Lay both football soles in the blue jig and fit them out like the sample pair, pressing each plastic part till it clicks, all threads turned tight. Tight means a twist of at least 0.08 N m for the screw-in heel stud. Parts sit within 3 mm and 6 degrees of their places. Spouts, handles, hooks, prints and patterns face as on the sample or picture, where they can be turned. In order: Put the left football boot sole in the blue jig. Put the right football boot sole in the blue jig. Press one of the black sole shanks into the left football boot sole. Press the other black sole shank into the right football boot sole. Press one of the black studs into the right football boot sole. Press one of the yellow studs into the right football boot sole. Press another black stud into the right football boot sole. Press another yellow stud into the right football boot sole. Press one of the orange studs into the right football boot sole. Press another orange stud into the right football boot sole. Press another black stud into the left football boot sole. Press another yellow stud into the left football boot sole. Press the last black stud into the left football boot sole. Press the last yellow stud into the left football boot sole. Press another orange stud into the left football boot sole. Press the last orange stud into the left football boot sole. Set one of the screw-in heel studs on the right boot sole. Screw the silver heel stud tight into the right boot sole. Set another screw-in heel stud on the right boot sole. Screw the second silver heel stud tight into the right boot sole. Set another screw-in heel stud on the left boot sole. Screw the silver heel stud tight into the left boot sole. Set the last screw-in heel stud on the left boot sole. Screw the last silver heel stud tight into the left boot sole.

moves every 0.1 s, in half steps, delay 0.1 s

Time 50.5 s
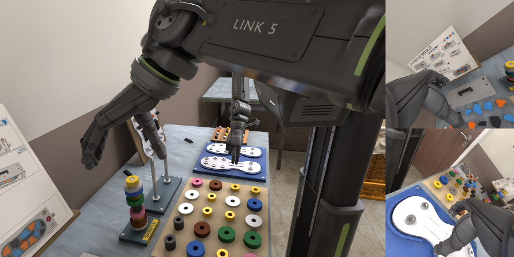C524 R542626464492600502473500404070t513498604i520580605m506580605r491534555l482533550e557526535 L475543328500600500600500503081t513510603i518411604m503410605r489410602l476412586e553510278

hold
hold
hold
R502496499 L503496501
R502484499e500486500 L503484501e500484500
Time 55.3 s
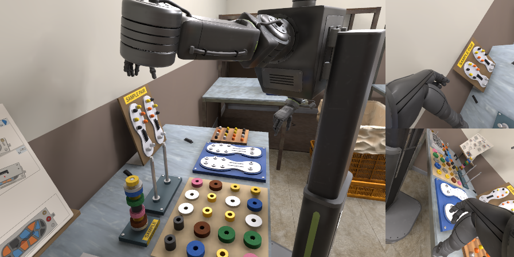C524 R600614499496600507415500447062t513496604i517585605m504556597r491534555l482533550e660515542 L459534444500600500576500435081t513510603i518411604m503410605r489410602l476412586e484501354

hold
hold
Rm500500498
hold
R494500501t500503501i500490502
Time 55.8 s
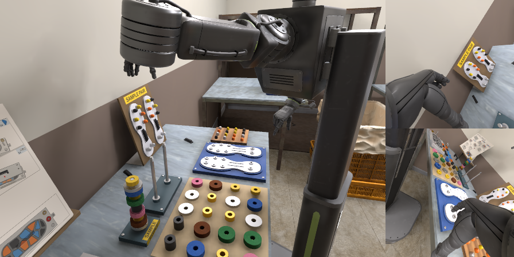C524 R600614499496600507415500447060t513490603i513589604m505536563r491534555l482533550e660515542 L459534444500600500576500435081t513510603i518411604m503410605r489410602l476412586e484501354

R471502508500502500500t500509501i500489502
R441504519500510500500t500511501i500490501
R403506532500522500500t500511500i500494500
R372508541497536499500t500504500
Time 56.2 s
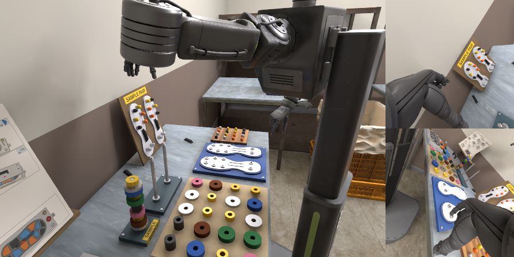C524 R595614501496600507414500449045t513499605i513577605m505536562r491534555l482533550e659517542 L459533444500600500576500435081t513510603i518411604m503410605r489410602l476412586e484501354

R349508549497548499500i500498500
R335510553497556499500t500502500
R332508554498560501500
R330508555496564502500
